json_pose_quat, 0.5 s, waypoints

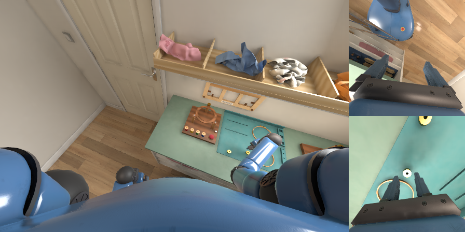R 348 -561 888, 0 0 -100, 92 40 0, 41. L 161 212 946, 0 0 -100, 0 100 0, 94. Base. Camera 100 0 1735, 55 0 -84, 0 -100 0
{"right": {"position": [0.348, -0.561, 0.888], "rotation": [0.003, 0.550, 0.835, 0.000], "gripper": 0.041}, "left": {"position": [0.161, 0.212, 0.946], "rotation": [0.000, 0.000, -1.000, 0.000], "gripper": 0.094}, "base": [0.000, 0.000, 0.000]}

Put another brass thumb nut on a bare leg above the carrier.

{"right": {"position": [0.349, -0.562, 0.845], "rotation": [0.002, 0.550, 0.835, 0.000]}}
